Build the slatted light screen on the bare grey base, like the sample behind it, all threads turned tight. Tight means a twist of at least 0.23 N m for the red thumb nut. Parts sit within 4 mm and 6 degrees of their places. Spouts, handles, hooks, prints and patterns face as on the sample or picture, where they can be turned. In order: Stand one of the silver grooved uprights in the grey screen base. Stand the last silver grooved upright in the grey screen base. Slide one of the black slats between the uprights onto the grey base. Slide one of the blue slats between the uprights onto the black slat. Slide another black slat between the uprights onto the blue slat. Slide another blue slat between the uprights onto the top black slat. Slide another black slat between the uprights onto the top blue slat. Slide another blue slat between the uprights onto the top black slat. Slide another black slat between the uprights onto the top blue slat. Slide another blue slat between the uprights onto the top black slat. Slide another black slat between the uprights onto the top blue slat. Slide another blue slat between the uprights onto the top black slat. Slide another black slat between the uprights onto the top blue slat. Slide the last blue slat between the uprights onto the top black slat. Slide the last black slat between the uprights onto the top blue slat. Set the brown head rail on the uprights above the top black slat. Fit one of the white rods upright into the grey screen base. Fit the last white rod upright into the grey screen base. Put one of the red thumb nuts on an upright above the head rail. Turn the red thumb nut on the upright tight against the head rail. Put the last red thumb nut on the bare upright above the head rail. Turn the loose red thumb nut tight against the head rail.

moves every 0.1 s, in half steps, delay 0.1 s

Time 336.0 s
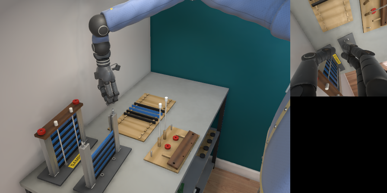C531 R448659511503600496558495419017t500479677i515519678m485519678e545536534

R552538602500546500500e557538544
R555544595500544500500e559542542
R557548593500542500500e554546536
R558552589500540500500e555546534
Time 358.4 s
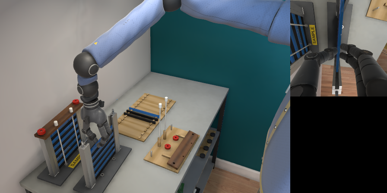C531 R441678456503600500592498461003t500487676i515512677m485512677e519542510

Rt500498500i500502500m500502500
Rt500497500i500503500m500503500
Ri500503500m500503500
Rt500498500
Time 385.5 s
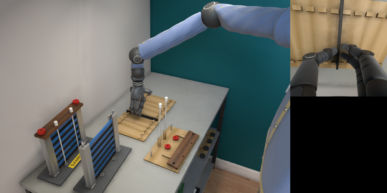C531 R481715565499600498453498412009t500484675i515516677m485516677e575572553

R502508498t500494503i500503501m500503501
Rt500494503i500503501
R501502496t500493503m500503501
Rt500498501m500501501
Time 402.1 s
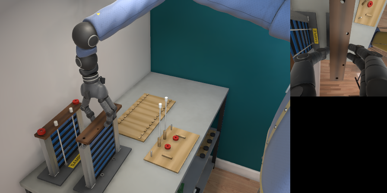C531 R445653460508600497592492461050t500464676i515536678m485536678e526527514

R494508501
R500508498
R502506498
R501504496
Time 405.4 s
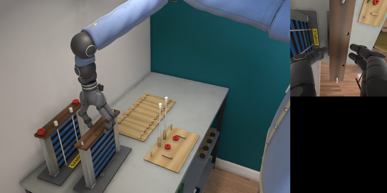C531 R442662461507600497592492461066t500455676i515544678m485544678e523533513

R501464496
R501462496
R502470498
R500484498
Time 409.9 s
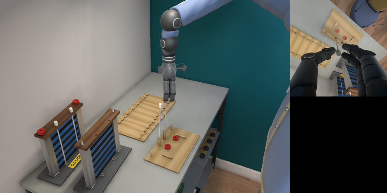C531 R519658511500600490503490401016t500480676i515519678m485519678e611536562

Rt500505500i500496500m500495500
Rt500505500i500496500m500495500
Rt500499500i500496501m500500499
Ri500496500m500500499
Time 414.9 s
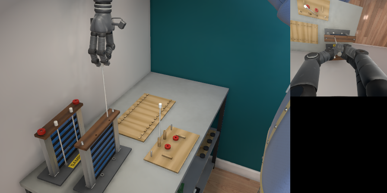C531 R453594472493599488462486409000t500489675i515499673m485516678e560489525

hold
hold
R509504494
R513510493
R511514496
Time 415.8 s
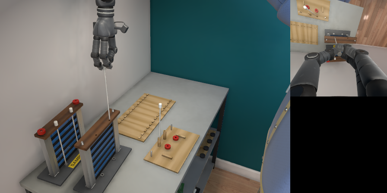C531 R455597472493599488462486409000t500489675i515499673m485516678e560491526

R501506496
Re498500498
hold
R501498496
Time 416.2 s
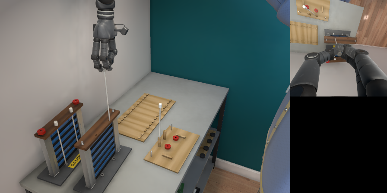C531 R455599472493599488462486409000t500489675i515499673m485516678e560492526

hold
hold
hold
R501496496t500520491m500472486
hold
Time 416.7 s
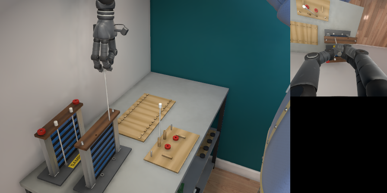C531 R455599472493599488462486409000t500489675i515499673m485516678e560491526

hold
hold
R501522496
R499548496
R499574496500500498500
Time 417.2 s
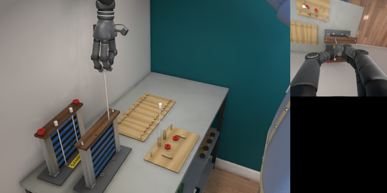C531 R455600472493599488462486409000t500489675i515499673m485516678e559492527

R499584496e473546509
R499592496e473550509
R501592496e476554511
R503596495
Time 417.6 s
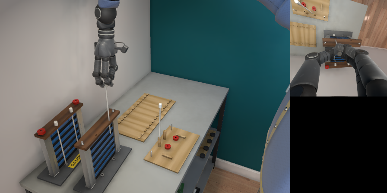C531 R455618472494599488462487409000t500489675i515499673m485516678e554501528

R503598495
R501598496e473562507
R502594498e474556503
R501574496
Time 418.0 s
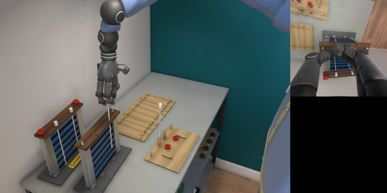C531 R455640472494599488462487409000t500489675i515499673m485516678e549514530

R502554498
R502526498
hold
hold
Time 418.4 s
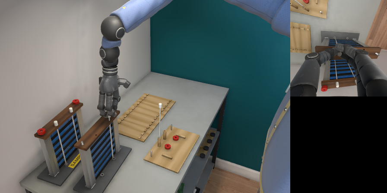C531 R455653472494599488462487409000t500489675i515499673m485516678e546521531

R501496496502500500500i500490495m500471485
hold
hold
hold
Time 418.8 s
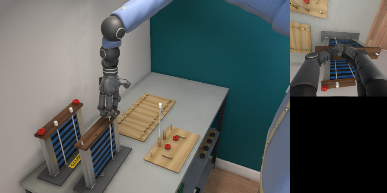C531 R455653472494599489462487408000t500489675i515499673m485515678e546521531

hold
R499496496502500498500
hold
hold
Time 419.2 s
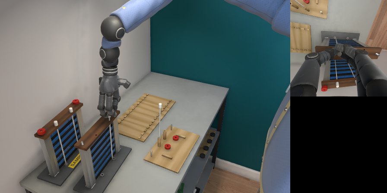C531 R455653472495599489462488408000t500489675i515499673m485515678e545521530

hold
hold
hold
R501496496502500500500
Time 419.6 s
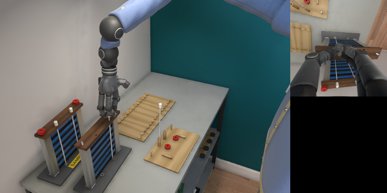C531 R455653472495599489462488408000t500489675i515499673m485515678e545521530

hold
hold
hold
R499502496502500498500
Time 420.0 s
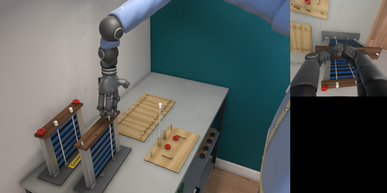C531 R455653471495599490462489408000t500489675i515499673m485515678e544520529

R499506496
R501510496
R501508496
R502508498
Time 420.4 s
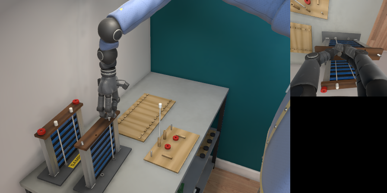C531 R454654471496599491462490408000t500489675i515499673m485515678e543521528

R502506498
R501504496
hold
hold
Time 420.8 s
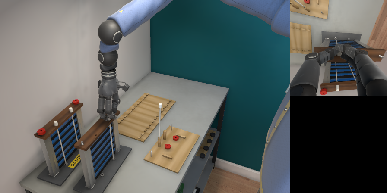C531 R455656471496599491462490408000t500489675i515499673m485515678e542522529

hold
Rt500510496i500495498m500484494
Rt500501500i500499500m500499500
Rt500499500i500501500m500501500
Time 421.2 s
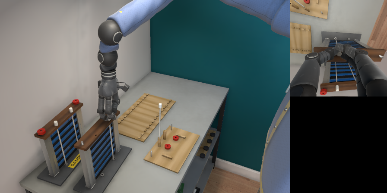C531 R454656471496599491462490408000t500488676i515499674m485516678e542522528

Rt500498499i500503499m500502499
Rt500497499i500504499m500503499
Rt500492500i500514502m500507500
Rt500489500i500517503m500508500
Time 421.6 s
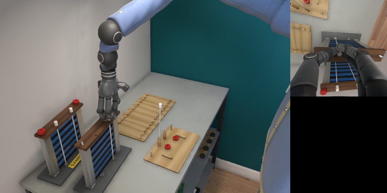C531 R454656471496599491462490408002t500486675i515502673m485519678e542522528

Rt500493501i500515503m500504500
Ri500510502m500499500
hold
R502486498i500503501
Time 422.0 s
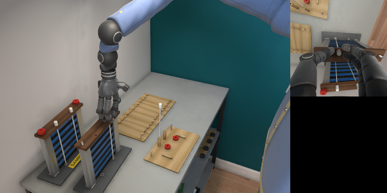C531 R454656471496599491462490408023t500476676i515520677m485524678e542522529

R502464498i500502501
R510446500e517470503
R527438505e531462510
R554448518e552470529
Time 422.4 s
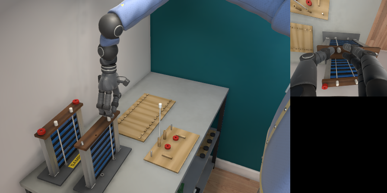C531 R456649472496599491462490408024t500476676i515522678m485523678e545519529

R586472534500502500500e577486548
R606492545500504500500e591498558
R611496546500504500500e597502557
R608496544500504498500e598504552
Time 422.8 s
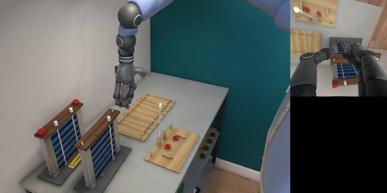C531 R474643480495599491460490409024t500476676i515522678m485523678e561514538

R608496544500504498500e601508550
R608494544500504498500e607510547
R608496544502504498500e610512544
R595502539500506498500e599526538
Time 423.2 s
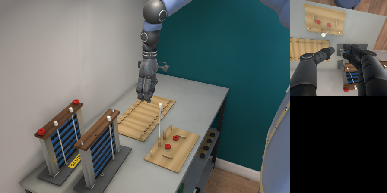C531 R498643490495599491457489410024t500476676i515522678m485523678e583514549

R570510527500508498500e576546534
R540524517502506498500e542552527
R515536505e509544515
R499532496e497522507
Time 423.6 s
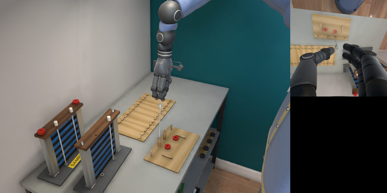C531 R511647496495599491453490412024t500476676i515522678m485523678e600522557

R499514494
R501500496
hold
hold
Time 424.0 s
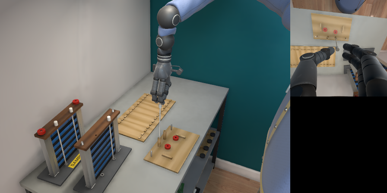C531 R510650496495600491453490412024t500476676i515522678m485523678e599524557

R502510498t500502500i500499500m500499500
R502522498t500506498i500496499m500496499
R502524498t500502500i500498500m500498500
R502520498t500498500i500501500m500500501
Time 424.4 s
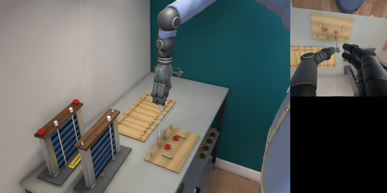C531 R511654496496600491453490412018t500480676i515520678m485521677e598526557

R502516498t500497501i500502501m500501501
R502514498
R501508496
R501502496
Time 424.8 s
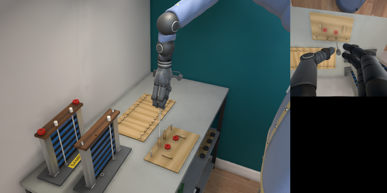C531 R511658496496600491453490412022t500477676i515522678m485521678e597528558

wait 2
Rt500505500i500494500m500494500
hold
Rt500505500i500494500m500494500
Rt500505500i500494499m500494499
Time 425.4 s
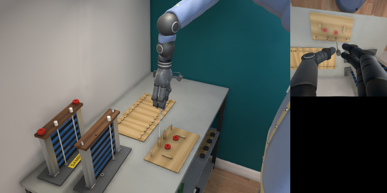C531 R511658496495600491453490412017t500480676i515519679m485519678e597529558

Rt500505500i500494499m500494499
Rt500499500i500494500m500499500
Rt500499500
Ri500495500
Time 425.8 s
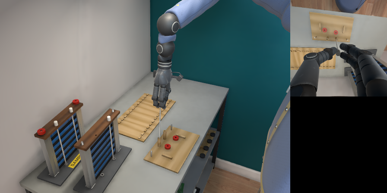C531 R511658496495600491453490412007t500484677i515512678m485514679e597529558

Rt500512496i500494497m500491497
Rt500522490i500487493m500483493
Rt500528485i500483490m500477489
Ri500487493m500476489
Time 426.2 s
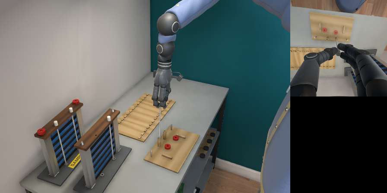C531 R511658496495600491453490412000t500487676i515503675m485514679e597529558

Rt500524487i500490495m500474488
hold
hold
R502480498
R502462498
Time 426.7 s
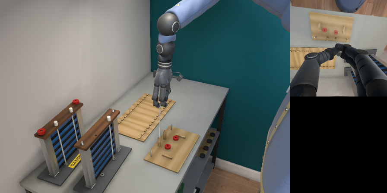C531 R511658496495600491453490412000t500488675i515498673m485515678e597529558

R499444496e516472499
R501432496e518466497
R501420496e519464494
R497416493e519462494
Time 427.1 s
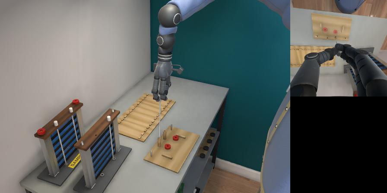C531 R511649496495599491453490412000t500488675i515498673m485515678e600523557

R471420479498494500500e491460485
R441428460498488502500e457460478
R422434446e431460471
R416434437500496500500e424458464
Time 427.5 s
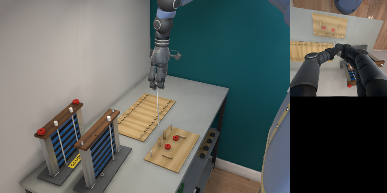C531 R505631492494599490457489410000t500489675i515498673m485515679e598514554

R418434434t500523488m500473487e423460460
R420434436498498502500e429462459
R422432436e430464456
R423434438e430466452
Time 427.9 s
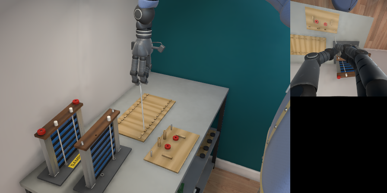C531 R489619481494599490459489410000t500489675i515498673m485515679e580504544

R420436436e429468449
R418436434500498502500e430468444
R418436436e434468442
R418432434e435468439
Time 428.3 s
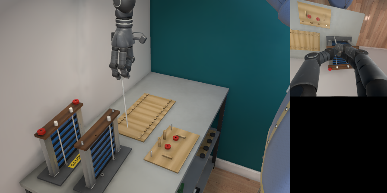C531 R470604466494599490460488409000t500489675i515498673m485515679e565496532

R420432436e437472437
R421436438498498502500e438474435
R429446447
R441460458
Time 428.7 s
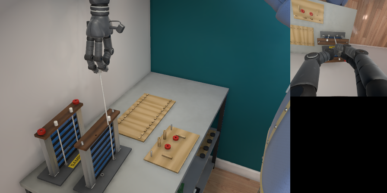C531 R452590453494599489461487409000t500489675i515498673m485515679e551488517

R463494475
R484524489t500522489m500472486
R497538496
R502534498
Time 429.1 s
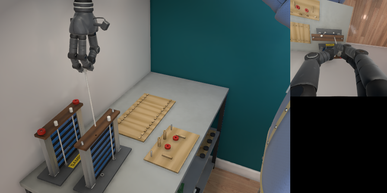C531 R443588447493599489461487409000t500488675i515498673m485515679e544488511

R504520497500500502500
hold
hold
R501498494
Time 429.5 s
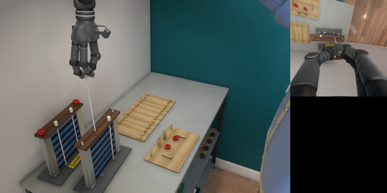C531 R443593448492599489461487409000t500488675i515498673m485515679e543491512

hold
hold
hold
R502498498
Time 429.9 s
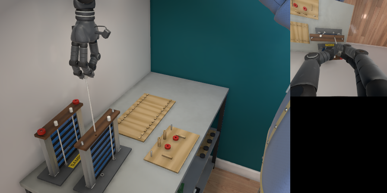C531 R443593447492599489461487409000t500488675i515498673m485515679e543491512

hold
hold
hold
R503506493e498504500
R504514491e496508503
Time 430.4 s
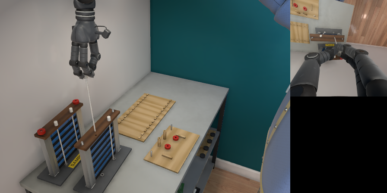C531 R443593447492599489461487409000t500488675i515498673m485515679e543491512

R504516491e497512505
R503512495
R502508498
R500506498m500471485
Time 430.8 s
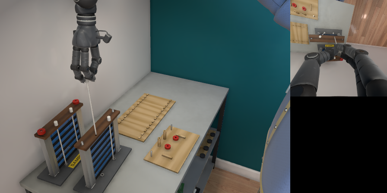C531 R444597447492599489461487409000t500488675i515498673m485515679e542492512

R501506496
R501506496
hold
hold
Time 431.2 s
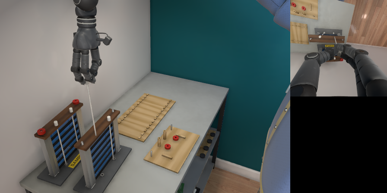C531 R443599447492599489461487409000t500488675i515498673m485515678e542493513

hold
hold
Rt500521490
R501496496
hold
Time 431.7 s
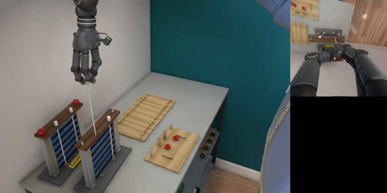C531 R443599447492599489461487409000t500488675i515498673m485514678e542493513

hold
hold
R503518495
R505540495
R503560495e483534507
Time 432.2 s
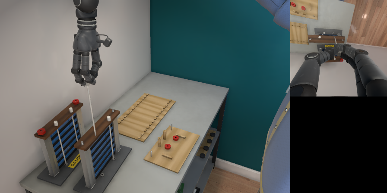C531 R444601446492599489461487409000t500488675i515498673m485514678e541494513

R503572495
R503576493
R503578495502500502500
R501578496e478546504
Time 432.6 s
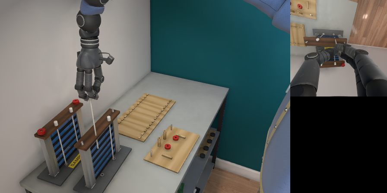C531 R444617446493599489461487409000t500488675i515498673m485514678e538502515

R503582495e481548506
R504584497m500470484e481554508
R502586498e479558508
R502582498e481556506
